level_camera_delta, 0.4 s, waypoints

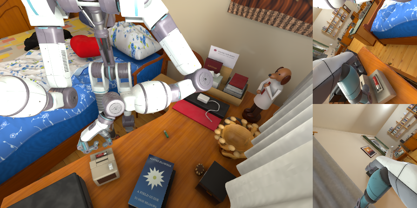R -400 249 73, 68 2 -73, -69 -31 -66, 119, tips 21 -14 152, 30 130 154, 6 130 155. L -239 709 345, 12 95 -30, 91 1 42, 29, tips 24 -24 133, 25 -93 135, 9 -54 93. Camera 833, 3 74 67, 100 -5 0

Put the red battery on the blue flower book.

R500500500t500500500 L504566506500500501501t500500500i500500500m500500500
